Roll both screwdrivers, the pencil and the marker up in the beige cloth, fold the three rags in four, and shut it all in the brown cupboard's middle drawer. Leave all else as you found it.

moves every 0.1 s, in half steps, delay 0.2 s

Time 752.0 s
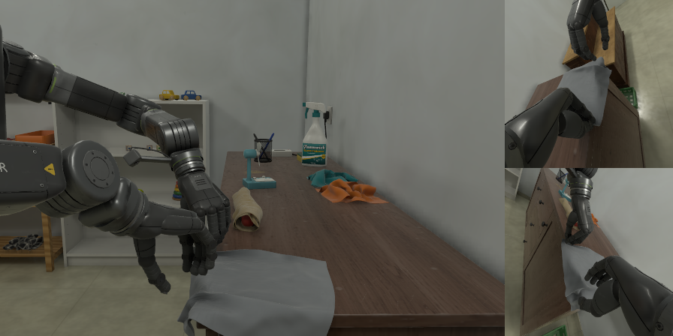C510 R478567388517597517559476577034t515523624i521571625m504571625r488572621l473574609e423509292 L481574432504600503444500583000t509458624i518452625m503451626r488453622l472451609e431518520

hold
R496498499501502498500t500496500i500504500m500504500r500503500l500504500
R493500498503504497500t500492500i500508500m500508500r500508500l500508500
R487504498507510494500
R482506497512514490500
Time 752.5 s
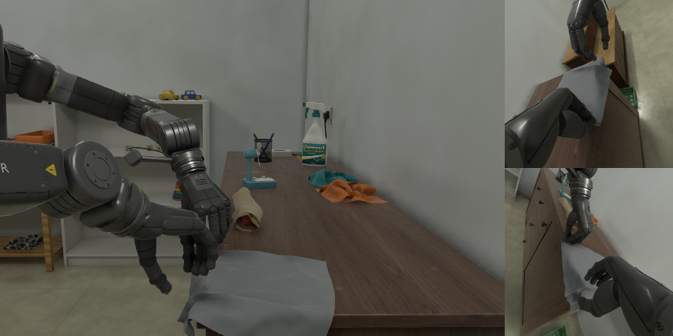C510 R478567388518597517560475576037t515521624i521573625m504573625r488574621l473576609e422510291 L481574432504600503444500583000t509458624i518452625m503451626r488453622l472451609e431518521

R476508495515518487500
R473508493516520485500
R473508493516522485500
R474510495518524482500
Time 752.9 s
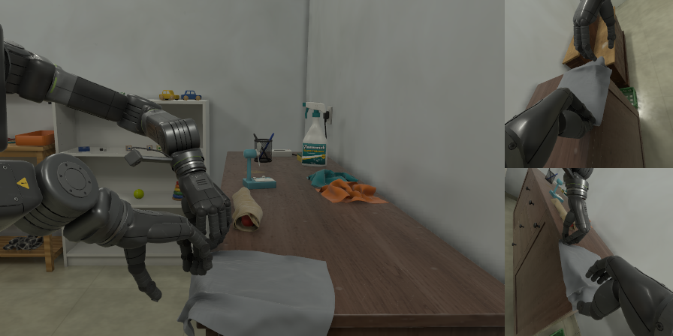C510 R475568387526594523565466568049t515515624i521579625m504579625r488580621l473582609e413517289 L481574432504600503444500583000t509458624i518452625m503451626r488453622l472451609e431518521

R476510495518524482500
R476512496516522483500
R479514498513522482500
R481518499513522480500
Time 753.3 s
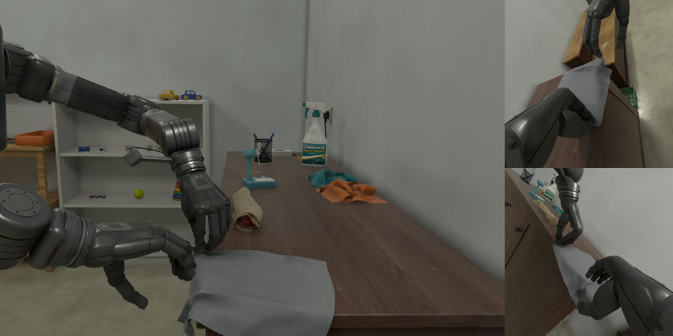C510 R471570386540587528570451553049t515515624i521579625m504579625r488580621l473582609e401528289 L481574432504600503444500583000t509458624i518452625m503451626r488453622l472451609e431518521

R483520499510522478500
R483522499510520476500e438558530
R485522500508520477500
R486522502510520476500
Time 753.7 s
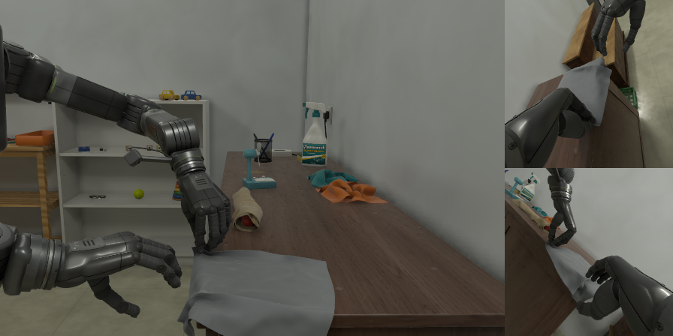C510 R468573385554579529569438538049t515515624i521579625m504579625r488580621l473582609e389540293 L481574432504600503444500583000t509458624i518452625m503451626r488453622l472451609e431518521

R486522502510522476500
R484524502508522477500
R486520502507520479500
R490516501507516481500
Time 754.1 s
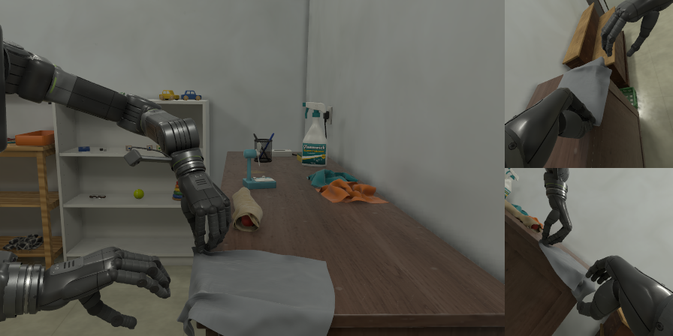C510 R466578385571566524562425522049t515515624i521579625m504579625r488580621l473582609e377550301 L481574432504600503444500583000t509458624i518452625m503451626r488453622l472451609e431518521

R492512502506512486500
R494508502504508491500
hold
hold
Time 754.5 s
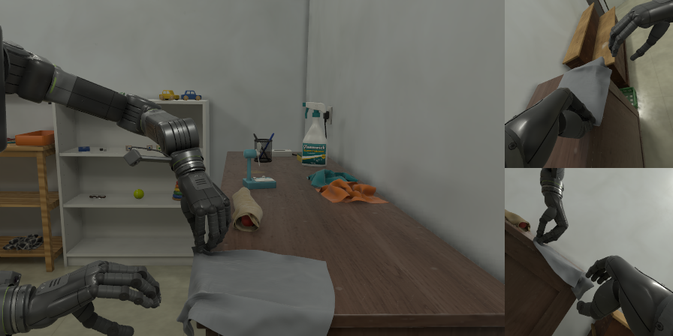C510 R464581385579558520556418514049t515515624i521579625m504579625r488580621l473582609e372555307 L481574432504600503444500583000t509458624i518452625m503451626r488453622l472451609e431518521

hold
hold
hold
R502500499
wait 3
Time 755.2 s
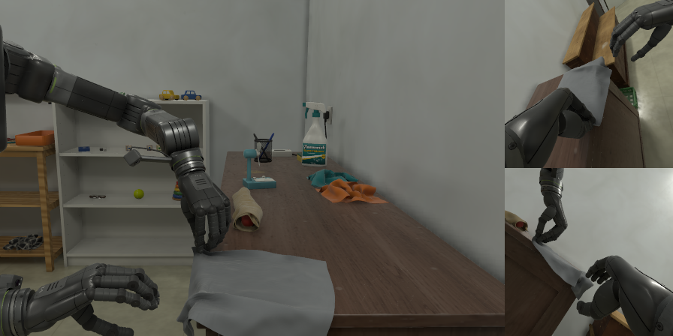C510 R464581385580557520556418514049t515515624i521579625m504579625r488580621l473582609e373555307 L481574432504600503444500583000t509458624i518452625m503451626r488453622l472451609e431518521

R502498501499500498500
R505500503501500498500
R508502506501502496500
R511504509502504491500
R516504512503506489500
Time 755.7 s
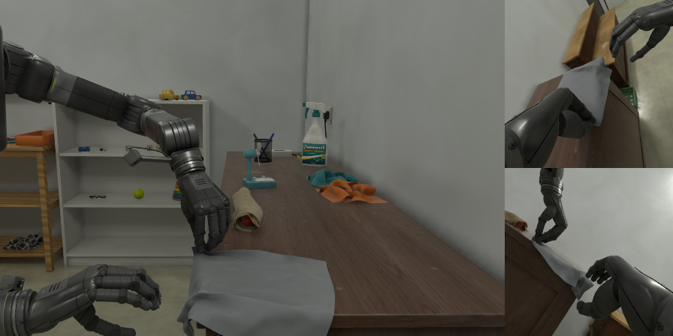C510 R465581386581556519554417513049t515515624i521579625m504579625r488580621l473582609e373555308 L481574432504600503444500583000t509458624i518452625m503451626r488453622l472451609e431518521

R518506513502506487500
R519506515502504487500
R519508515502504487500
R520506513503504489500
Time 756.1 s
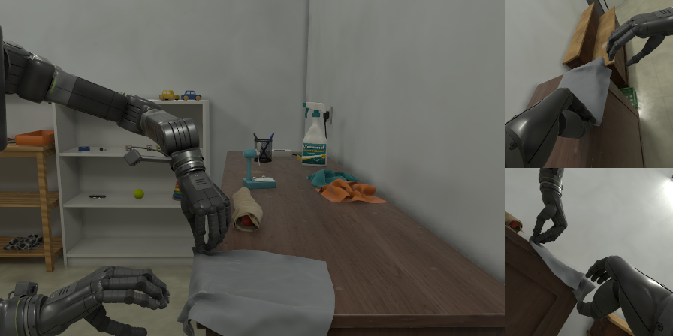C510 R469582388585549517548413510049t515515624i521579625m504579625r488580621l473582609e375559313 L481574432504600503444500583000t509458624i518452625m503451626r488453622l472451609e431518521

R520506511503506489500
R521502509
R521500507
R524498504
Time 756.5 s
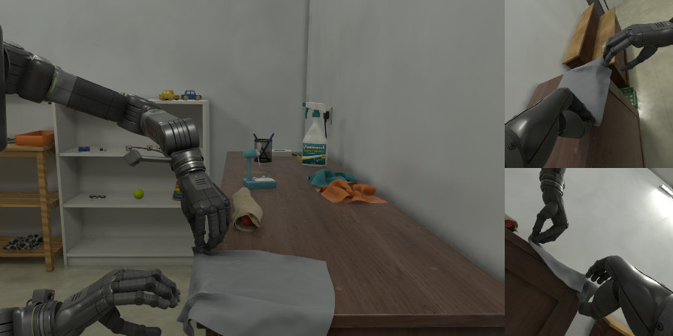C510 R473583390589542515542409507049t515515624i521579625m504579625r488580621l473582609e378562318 L481574432504600503444500583000t509458624i518452625m503451626r488453622l472451609e431518521

R524496504
R526496503
R524496504
R523496502
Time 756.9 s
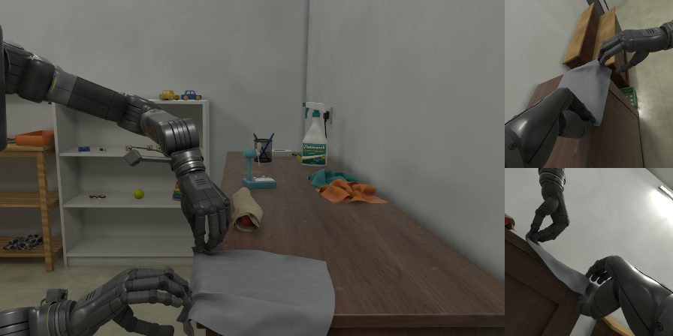C510 R478583391589542515542409507049t515515624i521579625m504579625r488580621l473582609e381563320 L481574432504600503444500583000t509458624i518452625m503451626r488453622l472451609e431518521

R521494502
R516490499
R510484499
R503478497
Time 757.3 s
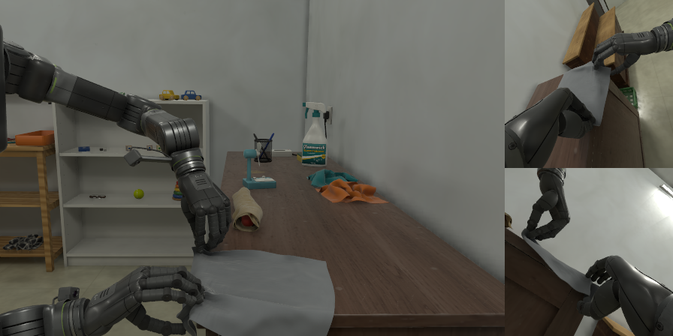C510 R482582392589542515542409507049t515515624i521579625m504579625r488580621l473582609e383564321 L481574432504600503444500583000t509458624i518452625m503451626r488453622l472451609e431518521

R500474494
R497478490
R496480487
R493486483
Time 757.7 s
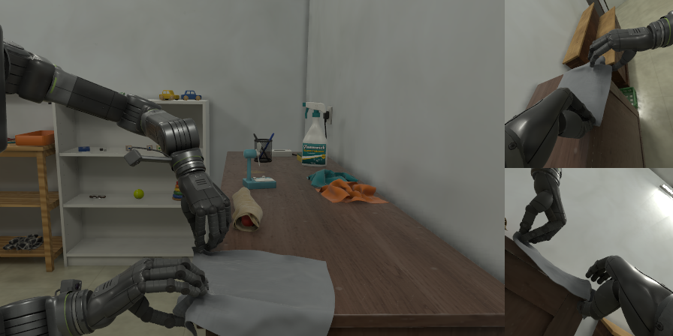C510 R482578391589542515542409507049t515515624i521579625m504579625r488580621l473582609e383563320 L481574432504600503444500583000t509458624i518452625m503451626r488453622l472451609e431518521

R493488481
R492492479
R494492481
R496494487
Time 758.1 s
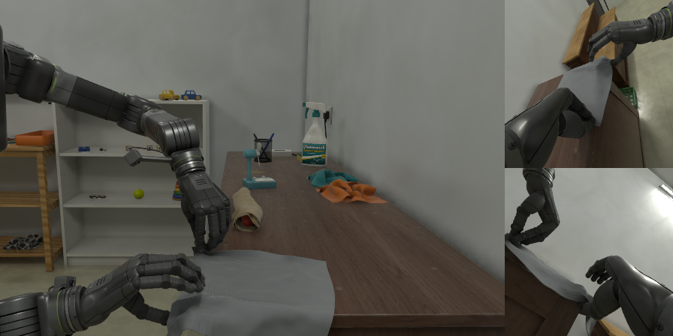C510 R481576387589542515542409507049t515515624i521579625m504579625r488580621l473582609e382561316 L481574432504600503444500583000t509458624i518452625m503451626r488453622l472451609e431518521

R498496492
hold
R499498498
hold
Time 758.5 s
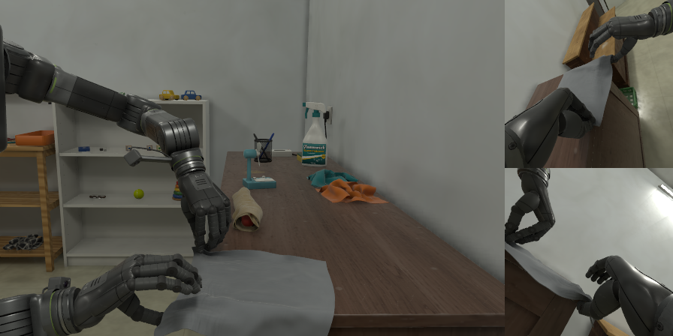C510 R480575385589542515542409507049t515515624i521579625m504579625r488580621l473582609e381560315 L481574432504600503444500583000t509458624i518452625m503451626r488453622l472451609e431518521

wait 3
R499498498
R499498496
R500496492
R501496487
R501494483
R501496481
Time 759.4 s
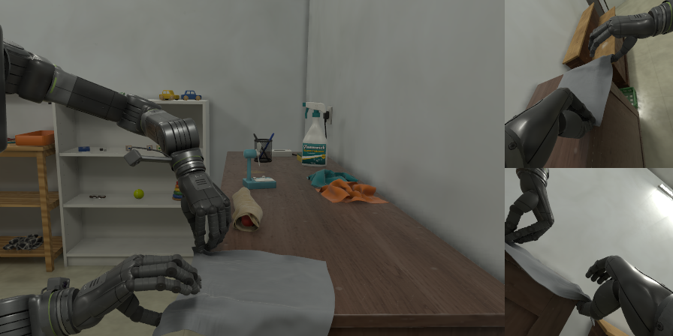C510 R480575384589542515542409507049t515515624i521579625m504579625r488580621l473582609e381559313 L481574432504600503444500583000t509458624i518452625m503451626r488453622l472451609e431518521

R501494481
R501496481
R501494481
R499496484
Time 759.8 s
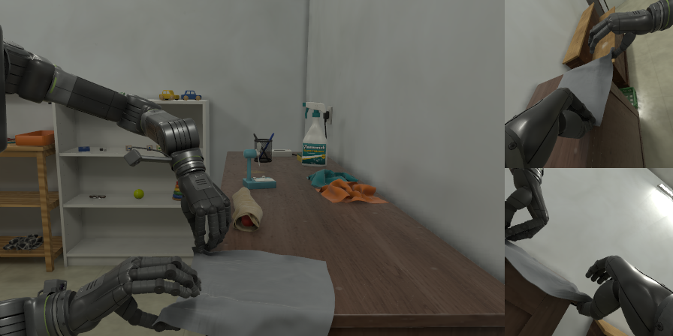C510 R481574380589542515542409507049t515515624i521579625m504579625r488580621l473582609e381558311 L481574432504600503444500583000t509458624i518452625m503451626r488453622l472451609e431518521

R499496490
R500498494
hold
hold
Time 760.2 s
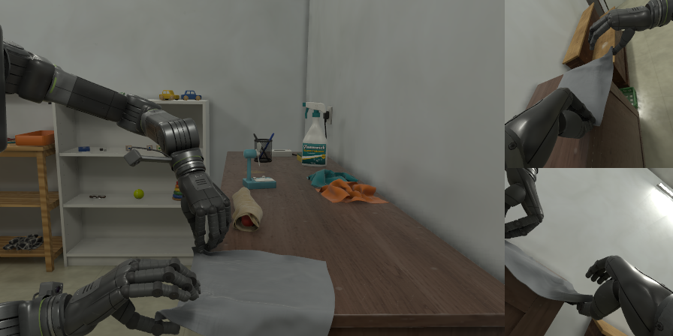C510 R481574378589542515542409507049t515515624i521579625m504579625r488580621l473582609e380556309 L481574432504600503444500583000t509458624i518452625m503451626r488453622l472451609e431518521

hold
R498500501t500504500i500497500m500497500r500497500l500497500
R496502501t500506500i500495500m500495500r500495500l500495500
R494504502t500506500i500495500
R494504502t500504500i500495500m500495500r500495500l500495500
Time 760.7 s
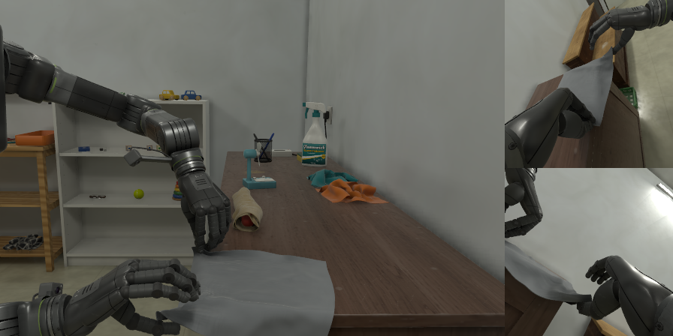C510 R481574378589542515542409507042t515519624i521576625m504576625r488576621l473578609e380556309 L481574432504600503444500583000t509458624i518452625m503451626r488453622l472451609e431518521

R494502502t500504500i500495500m500495500r500495500l500495500
R496502501i500495500m500495500r500495500l500495500
R496504501t500504500i500495500m500495500r500495500l500495500
R496504501t500504500i500495500m500495500r500495500l500495500
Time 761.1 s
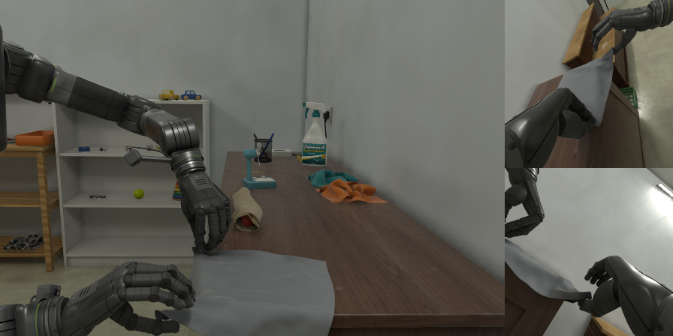C510 R480575378589542515542409507033t515523624i521570625m504570625r488571621l472573609e380556309 L481574432504600503444500583000t509458624i518452625m503451626r488453622l472451609e431518521

R494504502t500504500i500495500m500495500r500495500l500495500
R494504502t500504500i500495500m500495500r500495500l500495500
R494504502t500504500i500495500m500495500r500495500l500495500
R494504502t500504500i500495500m500495500r500495500l500495500
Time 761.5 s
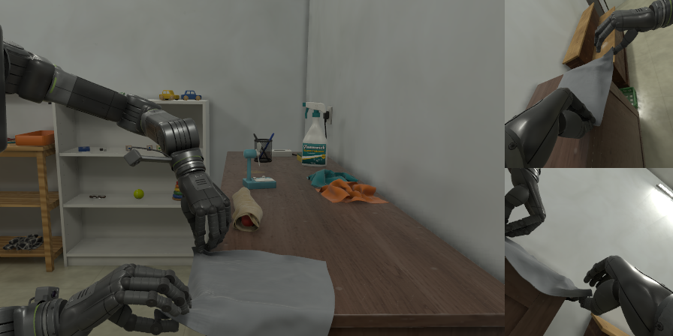C510 R479576378589542515542409507021t515528624i521563625m504564625r488564621l472566609e379557309 L481574432504600503444500583000t509458624i518452625m503451626r488453622l472451609e431518521

Rt500505500i500495500m500495500r500495500l500495500
R496504501t500505500i500495500m500495500r500495500l500495500
R496504501498500501500t500505500i500495500m500495500r500495500l500495500
R494504502t500505500i500494500m500495500r500495500l500495500
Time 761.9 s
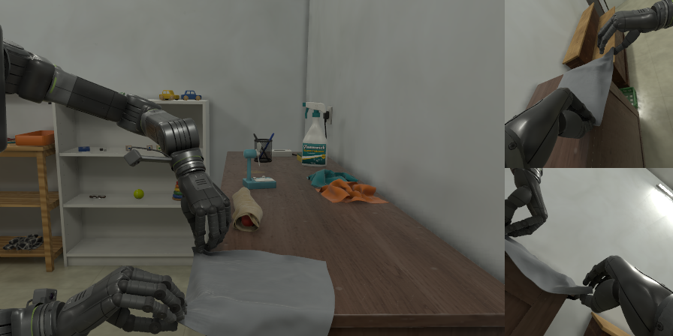C510 R478577378589542515542409507009t515533624i521557626m504557625r488558622l472560609e379557309 L481574432504600503444500583000t509458624i518452625m503451626r488453622l472451609e431518521

R494502500t500505500i500494500m500495500r500495500l500495500
R494502500t500505500i500494500m500495500r500495500l501494500
Rt500505500i500494499m500495500r500495500l501494500
Rt500506500m500495500r500495500l500495500
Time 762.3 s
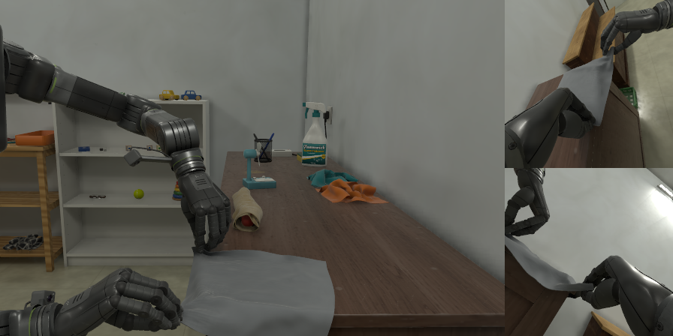C510 R477578378589543515542410508000t515538625i521552626m504551626r488552622l472553609e378557309 L481574432504600503444500583000t509458624i518452625m503451626r488453622l472451609e431518521

Rt500507500m500496500r500496500
Rt500508499
Rt501508497i499494498m500498499
Rt501515494i499490496m500496498
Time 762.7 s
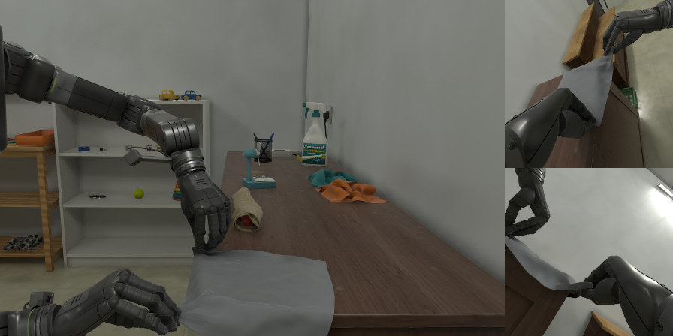C510 R477578378589543515542410508000t515540626i522552626m504548626r488548622l472549609e378557309 L481574432504600503444500583000t509458624i518452625m503451626r488453622l472451609e431518521

Rt502522491i498486495m501494497
Rt503524490i498486494m501494497
R500500500
hold
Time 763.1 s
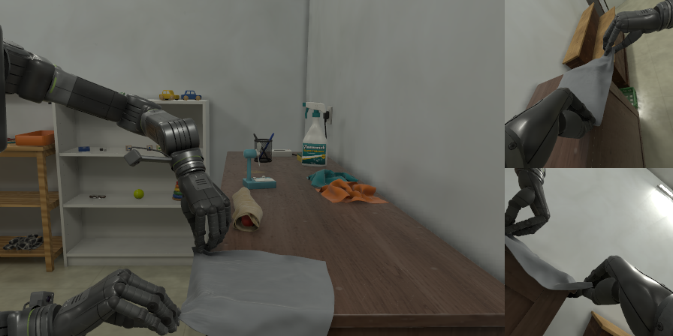C510 R477578378589543515542410508000t514542625i521551626m505547626r488547622l472549609e378557309 L481574432504600503444500583000t509458624i518452625m503451626r488453622l472451609e431518521

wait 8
R502492501501500502500 L502494501498498501500
R505484503499500504500 L503486503495496504500
R512472505499500513500 L508474506490494509500
R516460506497500520500 L510464507485492513500
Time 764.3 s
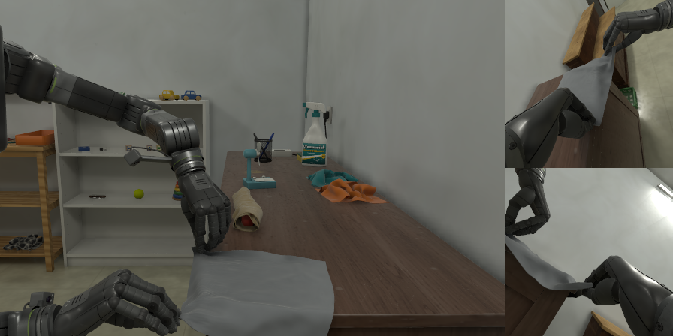C510 R477577379589543515543410508000t514542625i521550626m505547626r488547622l472549609e378557309 L481573432504600502444501583000t509458624i518452625m503451626r488453622l472451609e430518521

R521446509498500523500e514490490 L515456510480488516500
R522438510497498526500e530488487 L516450512478486517500
R524434510498498528500e548484484 L518446513476484517500
R524436512498498530500 L518448513476484519500
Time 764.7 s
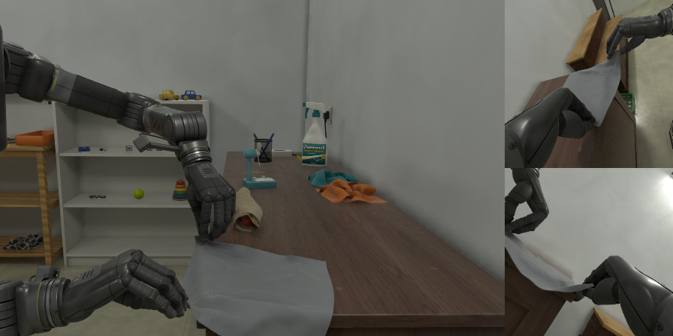C510 R481568380581556514555417509000t514542625i521551626m505547626r488547622l472549609e381555308 L484565434494599489437505578000t509458624i518453624m503451626r488453622l472451609e429515523

R524436512498500530500 L518448513476484519500
R522438512496500530500 L516448512476484519500
R520440511496498530500 L514448513476484517500
R520442511498500530500 L513448515475482515500
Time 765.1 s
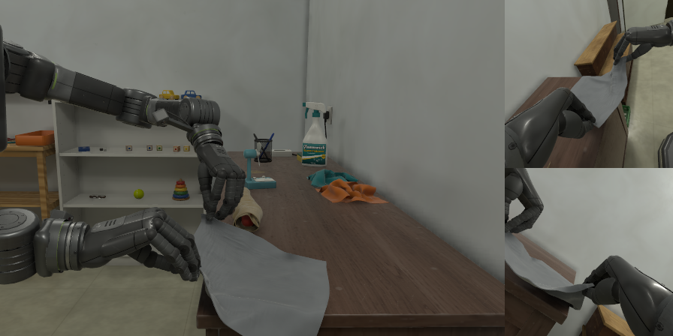C510 R485558382571569514568428510000t514543624i521551626m505547626r488547622l472549609e394552306 L487556435485596475430508571000t509458624i518452624m503451626r488453622l472451609e428513526

R518444512498500530500 L513448515475482515500
R516442512498502528500e585472519 L512448513477480515500
R518442512498500528500e585468521 L513450515477480515500
R517444510498502528500e583466528 L513450515477480515500
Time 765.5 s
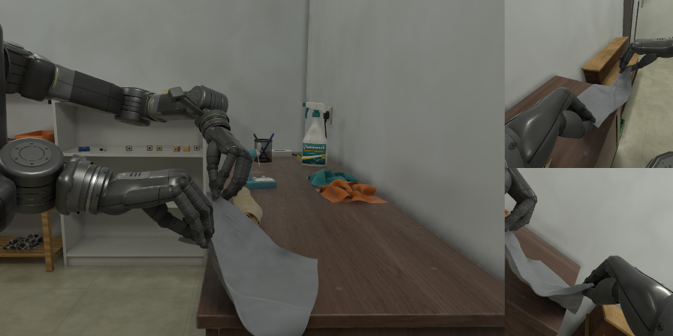C510 R489546384554583512582445512000t514543624i521551626m505547626r488547622l472549609e410547308 L489545438479587455420510559000t509458624i518453624m503451626r488453622l472451609e425512528

R517444510498502528500 L510450514475482515500
R517442510498502528500 L510448514477482515500
R518442512499500527500 L510448514477482515500
R518442512499500527500 L510450514477480515500
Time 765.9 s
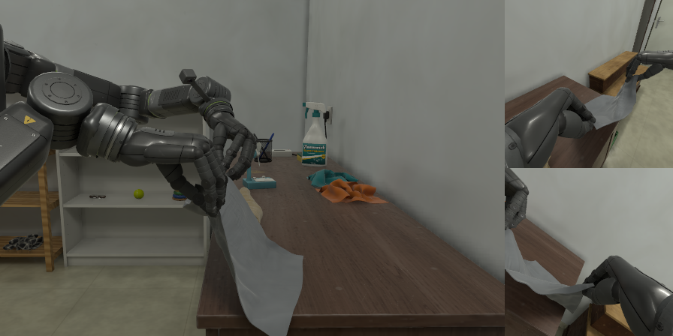C510 R491537386540591510590459511000t514543624i521551626m505547626r488547622l472549609e425540314 L492536440477578442413510548000t509458624i518453624m503451626r488453622l472451609e423511531

R518442512498500528500 L510450514475480515500e487488514
R517442510498502528500 L510450512477480515500
R517442510498502528500 L510448512477480515500
R517444510497502526500 L510450512477482515500
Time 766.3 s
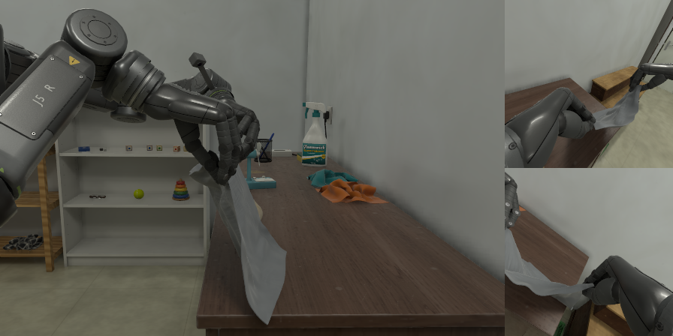C510 R495527388523597509596476512000t514543624i521551626m505547626r488547622l472549609e439532323 L494527442478565427406507535000t509458624i518453624m503451626r488453622l472451609e420509533

R515450508498502523500e545436527 L507454510479484514500
R512456507498500521500e537432512 L507460509481484512500
R509466504498500515500e523444502 L504470505486488508500
R504478501500500508500e515462500 L501480502491494505500
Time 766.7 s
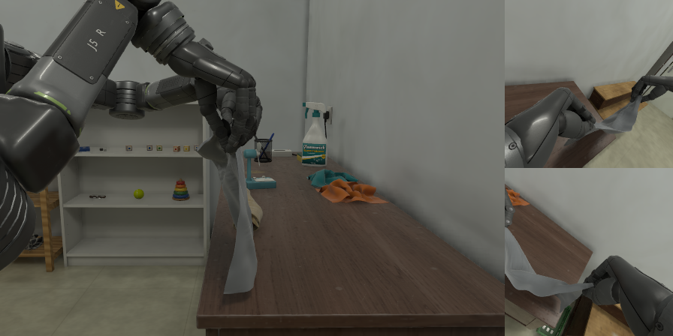C510 R498516390504600507599495511000t514543624i521551626m505547626r488547622l472549609e448520328 L497516444483551415402502521000t509458624i518454624m503451627r488453622l472451609e418508535

R502488499501502504500 L500488500497498503500
hold
R499498498500500500500
R498498499
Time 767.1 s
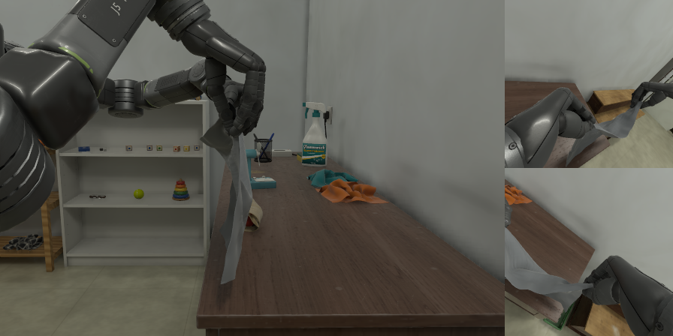C510 R498513391500600507599500510000t514543624i521551626m505547626r488547622l472549609e450515329 L497514445484547413402500518000t509458624i518454624m503451627r488453622l472451609e418508535

hold
hold
hold
hold
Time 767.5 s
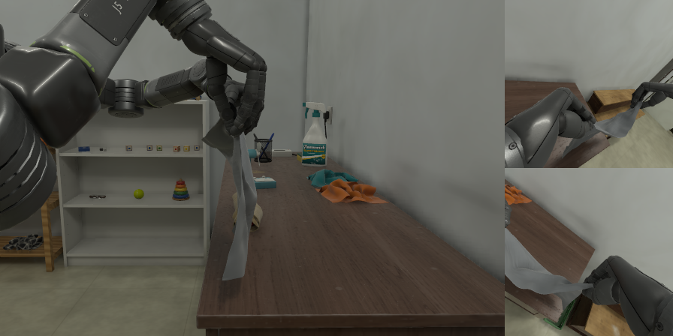C510 R498513391500600507599500511000t514543624i521551626m505547626r488547622l472549609e450515329 L497514445484547413402500518000t509458624i518454624m503451627r488453622l472451609e418508535

hold
R497498497 L497498497
hold
hold
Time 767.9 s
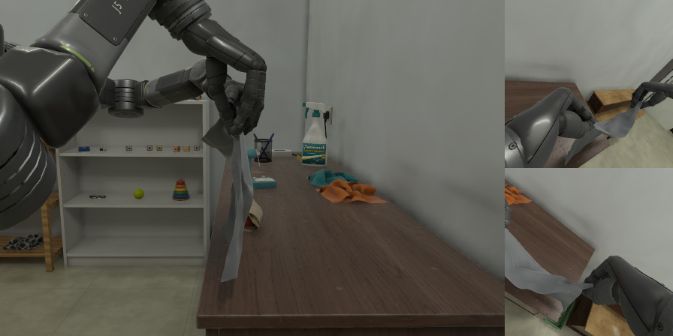C510 R498513391500600507599499511000t514543624i521551626m505547626r488547622l472549609e450515329 L497514445484547413402500518000t509458624i518454624m503451627r488453622l472451609e418508535

R497498497
hold
hold
hold
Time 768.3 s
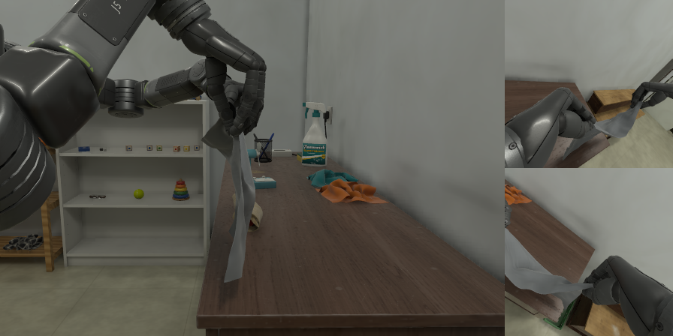C510 R498513391500600507599499510000t514543624i521551626m505547626r488547622l472549609e450515328 L497514445484547413402500518000t509458624i518454624m503451627r488453622l472451609e418508535

hold
hold
hold
hold
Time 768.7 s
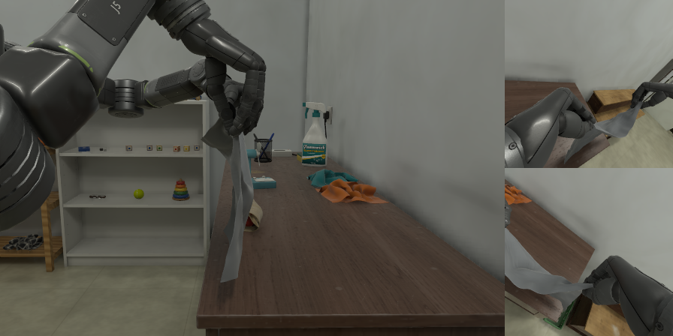C510 R498513391500600507599500511000t514543624i521551626m505547626r488547622l472549609e450515328 L497514445484547413402500518000t509458624i518454624m503451627r488453622l472451609e418508535

hold
hold
hold
hold
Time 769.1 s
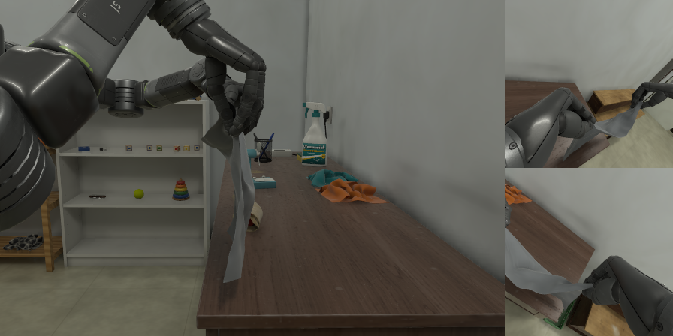C510 R498513391500600507599500511000t514543624i521551626m505547626r488547622l472549609e450515328 L497514445484547413402500518000t509458624i518454624m503451627r488453622l472451609e418508535

hold
hold
hold
hold
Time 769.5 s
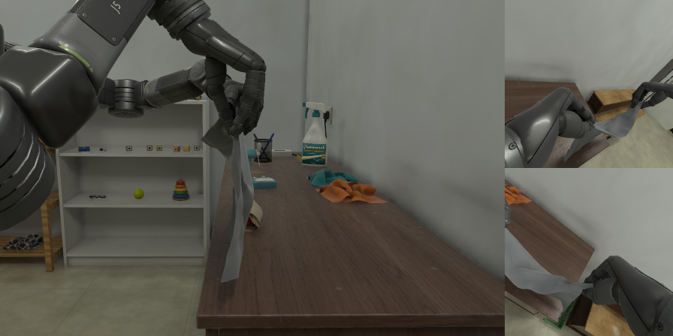C510 R498513391500600507599500511000t514543624i521551626m505547626r488547622l472549609e450515328 L497514445484547413402500518000t509458624i518454624m503451627r488453622l472451609e418508535

hold
hold
R500500500e499496496 L500500500
R501506502e500492492 L501504504
R505514503e497492488 L505512509
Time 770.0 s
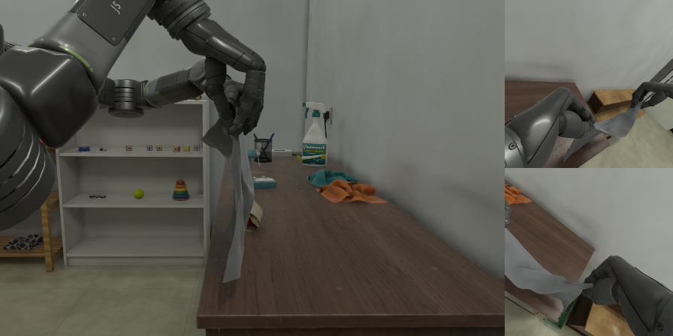C510 R498513391500600507599499511000t514543624i521551626m505547626r488547622l472549609e450515328 L497514445484547413402500518000t509458624i518454624m503451627r488453622l472451609e418508535

R509522504e497498490 L506518515
R514526504e497504497 L511522518
R518530505501502502500 L516528518
R522530504 L523530514
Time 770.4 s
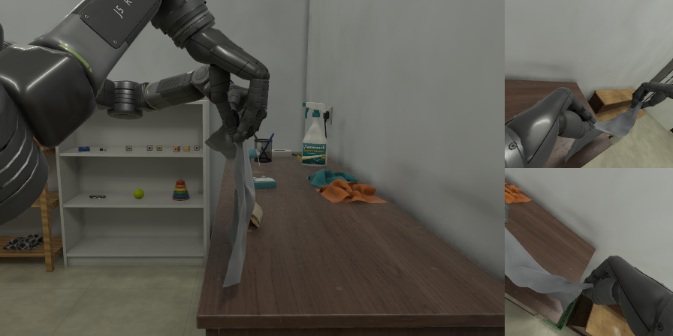C510 R501518392500600507599500510000t514543624i521551626m505547626r488547622l472549609e449514326 L499518448484547413402500518000t509458624i518454624m503451627r488453622l472451609e417509535

R526530503 L526528509
R529528500 L528526504501498498500
R531528499 L530526502
R531526499 L532526501
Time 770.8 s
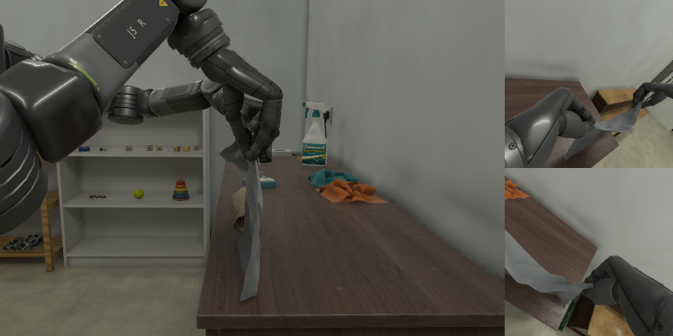C510 R506523393499600507600501510000t514543624i521551626m505547626r488547622l472549609e449516328 L504523450484547413402500518000t509458624i518454624m503451627r488453622l472451609e419513533

R532528501 L532526501500500500500
R534526501 L534526501
R533526499 L533528499
R530526498 L533526499
